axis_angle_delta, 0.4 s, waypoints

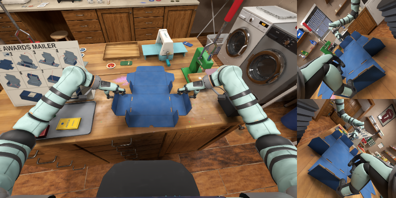R 463 -192 66, 4 19 -98, 18 96 20, 27, tips 13 13 90, 13 69 92, 5 37 63. L 465 154 66, 4 -19 -98, -16 97 -20, 26, tips 13 -14 90, 13 -69 91, 5 -37 62. Base. Head -1 49. Camera 106 -1 531, 59 -1 -80, -1 -100 0

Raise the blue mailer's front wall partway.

right position: 0.1 -1.8 2.4; rotation: 0.96 0.27 0.04 0.6; gripper: 3.0; thumb: 0.0 -0.3 0.1; index: 0.0 0.0 0.0; middle: 0.0 0.0 0.0
left position: 0.1 1.8 2.4; rotation: -0.95 0.31 0.05 0.5; gripper: 3.0; thumb: 0.1 0.3 0.1; index: -0.1 0.0 0.0; middle: 0.0 0.1 0.0
base: 0.0 0.0 0.0
head: -0.1 -0.1
